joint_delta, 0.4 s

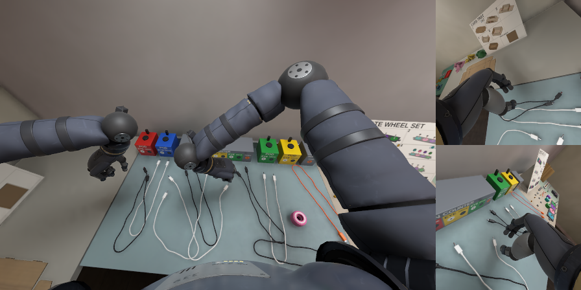R joints 101 2 -121 107 -87 95 6, 400 -58 127, 5 0 -100, 11 -99 1, 25, tips 15 27 125, 23 67 125, 6 67 125, -10 40 67, -21 39 60. L joints 99 51 -107 122 -100 114 -10, 420 300 204, 5 1 -100, 17 -99 0, 24, tips 15 -27 124, 23 -66 125, 6 -67 125, -10 -40 66, -21 -39 60. Torso joints 732. Base. Head -7 50. Camera 127 -9 640, 64 -8 -77, -12 -99 0

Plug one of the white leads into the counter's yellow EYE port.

R372439567249516576550499t500500500i500500500r500500500l500500499 L500500495499499496501501t500500500i500500500m500500500r499500500l500501500 T502 B500500500
